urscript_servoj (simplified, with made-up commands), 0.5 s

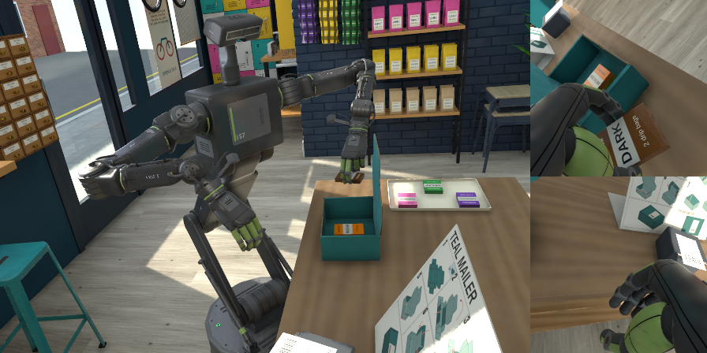R joints 46 75 -44 119 70 -61 39, 455 -290 957, -3 21 -98, 99 10 -1, 26, tips 15 27 125, 21 67 126, 4 67 126, -12 67 121, -27 70 109. L joints 105 73 -117 129 93 -42 -14, 356 197 926, 0 2 -100, -42 91 2, 54, tips 15 -13 124, 24 -81 125, 7 -81 125, -10 -42 56, -22 -42 51. Torso joints 411. Base. Camera 1247 -779 1523, -75 53 -40, 61 78 -12
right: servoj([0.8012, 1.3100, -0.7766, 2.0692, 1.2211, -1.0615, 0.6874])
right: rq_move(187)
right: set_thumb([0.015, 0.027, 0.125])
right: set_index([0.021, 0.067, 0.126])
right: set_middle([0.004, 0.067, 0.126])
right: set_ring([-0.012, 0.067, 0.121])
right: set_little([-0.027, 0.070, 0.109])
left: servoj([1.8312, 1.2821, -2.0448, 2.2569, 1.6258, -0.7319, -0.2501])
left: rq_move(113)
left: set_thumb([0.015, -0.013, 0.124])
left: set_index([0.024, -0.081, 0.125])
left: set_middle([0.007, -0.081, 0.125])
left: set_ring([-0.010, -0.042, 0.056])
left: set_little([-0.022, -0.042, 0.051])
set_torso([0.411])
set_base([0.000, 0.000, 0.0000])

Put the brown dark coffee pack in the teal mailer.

right: servoj([0.8009, 1.3115, -0.7762, 2.0707, 1.2215, -1.0602, 0.6880])
right: rq_move(188)
right: set_ring([-0.012, 0.068, 0.121])
left: servoj([1.7674, 0.8958, -1.9418, 2.1740, 1.1924, -0.7537, 0.5900])
left: rq_move(152)
left: set_thumb([0.016, -0.021, 0.124])
left: set_index([0.023, -0.077, 0.124])
left: set_middle([0.006, -0.078, 0.124])
set_base([0.000, 0.000, 0.0002])
